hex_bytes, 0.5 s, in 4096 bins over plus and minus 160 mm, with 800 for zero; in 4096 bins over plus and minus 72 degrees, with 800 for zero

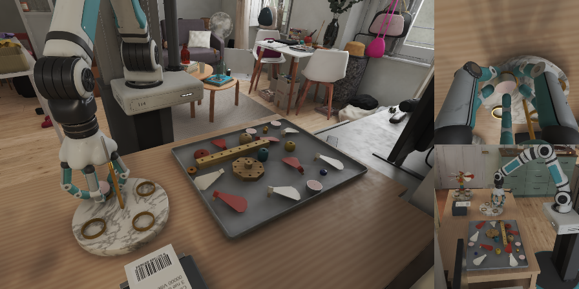R -255 384 385, 0 100 0, 84 0 -55, 46, tips 0 -31 147, 30 -10 146, 19 25 146, -18 25 146, -30 -10 146. Base. Camera 431, 2 56 83, 100 -3 0

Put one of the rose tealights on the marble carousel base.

7F08227FF800800800C2B8008257ED7DC80E7F47EC7E77F48197ED7F482480E7F3800800800
